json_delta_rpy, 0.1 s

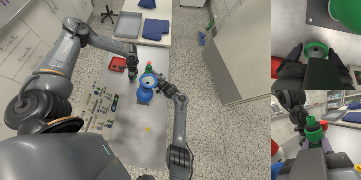R 516 273 923, 6 99 -14, 100 -6 0, 38. L 461 388 768, 0 0 -100, -76 -65 0, 90. Base. Head 49 67. Camera 198 44 1508, 25 29 -92, 76 -65 0

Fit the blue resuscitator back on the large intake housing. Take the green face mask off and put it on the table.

{"right": {"grip": 0.00}, "left": {"grip": 1.00}}
